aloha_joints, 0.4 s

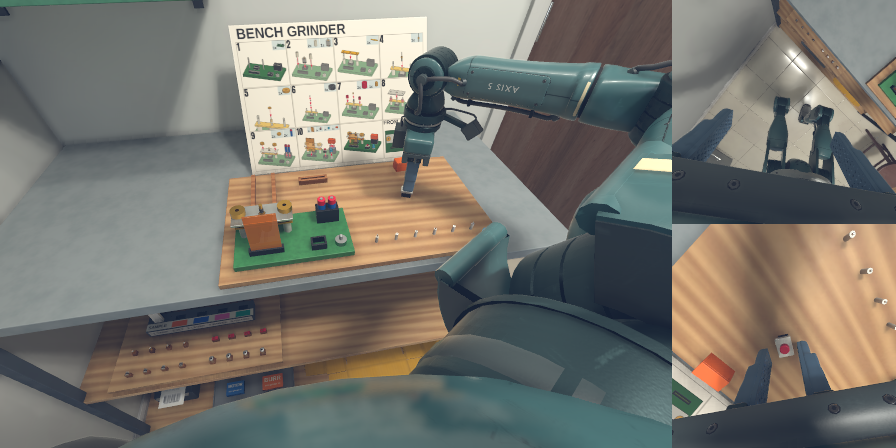R joints 116 88 -121 101 -90 85 -23, 377 -491 55, 0 1 -100, -58 81 0, 30. L joints 147 40 -114 101 134 -98 55, 376 179 340, 0 0 -100, 0 -100 0, 110. Torso joints 332. Base. Head -40 46. Camera 91 -52 442, 53 -45 -72, -65 -76 0
[2.566, 0.690, -1.996, 1.759, 2.334, -1.705, 0.955, 1.00, 2.028, 1.533, -2.118, 1.759, -1.566, 1.476, -0.401, 0.28, 0.332, 0.000, 0.000, 0.000, -0.702, 0.800]

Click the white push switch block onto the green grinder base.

[2.566, 0.690, -1.996, 1.759, 2.334, -1.705, 0.955, 1.00, 1.995, 1.528, -2.133, 1.757, -1.574, 1.428, -0.398, 0.27, 0.332, 0.000, 0.000, 0.000, -0.702, 0.800]
